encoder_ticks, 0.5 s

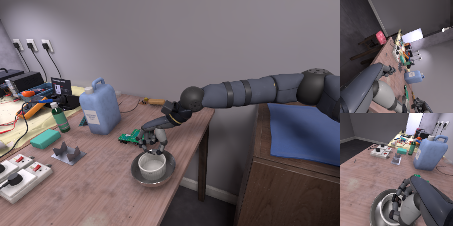R joints 87 62 -91 88 86 -41 44, 646 -297 96, 6 44 -89, 99 -11 1, 9, tips 17 30 107, 18 63 108, 6 44 67, -10 42 60, -21 40 55. L joints 11 15 -16 114 -135 35 -91, 569 49 135, 30 -94 17, -92 -24 31, 96, tips 15 12 123, 21 -106 124, 4 -106 125, -13 -107 122, -28 -104 102. Torso joints 543. Camera 382 35 492, 40 -75 -52, -90 -43 -7
3038,2750,1012,3054,3021,1577,2544,9,17,30,107,18,63,108,6,44,67,-10,42,60,-21,40,55,2178,2221,1871,3345,512,2451,1017,96,15,12,123,21,-106,124,4,-106,125,-13,-107,122,-28,-104,102,543

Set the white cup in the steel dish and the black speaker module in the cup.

3032,2756,1010,3065,3013,1581,2568,4,17,32,106,19,59,106,6,43,67,-10,42,60,-21,40,55,2178,2221,1872,3345,511,2451,1017,96,15,12,123,21,-106,124,4,-106,125,-13,-107,122,-28,-104,102,543
